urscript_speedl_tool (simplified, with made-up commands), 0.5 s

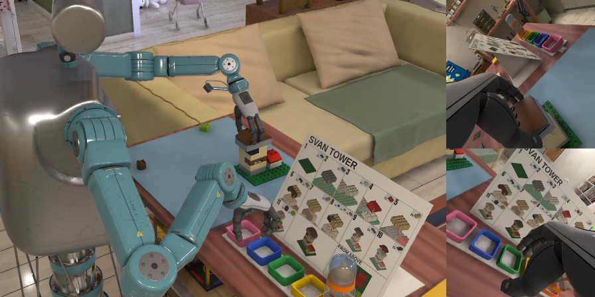R 78 904 1154, 0 100 0, 90 0 43, 57, tips 15 10 124, 21 83 125, 4 83 125. L 81 901 1642, 6 100 3, -55 1 84, 70, tips 15 -5 124, 21 -89 125, 4 -89 125. Base. Camera 1852, 0 50 87, 100 -1 0

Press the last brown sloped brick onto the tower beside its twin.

right: speedl(in_tool([0.000, 0.000, 0.000, 0.00, 0.00, 0.00]), a=5)
right: rq_move(103)
right: set_thumb([0.000, 0.000, 0.000])
right: set_index([0.000, 0.000, 0.000])
right: set_middle([0.000, 0.000, 0.000])
left: speedl(in_tool([-0.003, 0.000, -0.042, 0.00, 0.00, 0.00]), a=5)
left: rq_move(71)
left: set_thumb([0.000, 0.000, 0.000])
left: set_index([0.000, 0.000, 0.000])
left: set_middle([0.000, 0.000, 0.000])
set_base([0.000, 0.000, 0.000])
